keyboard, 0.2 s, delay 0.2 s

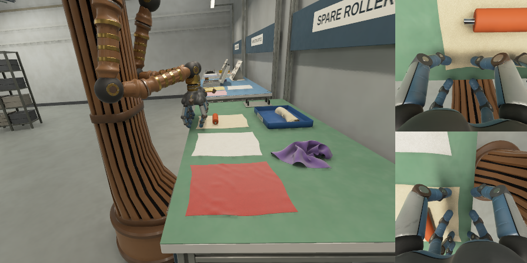R -36 343 1076, 0 100 0, -65 0 76, 70, tips 0 -44 179, 45 0 179, 0 45 179, -45 0 179. L -22 344 1241, 0 100 0, 65 0 -76, 69, tips 0 44 179, 45 0 179, 0 -45 179, -44 0 179. Base. Camera 1186, -2 34 94, 100 7 0

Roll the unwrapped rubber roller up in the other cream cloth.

R> a1 s1 x1 L> a2 w1
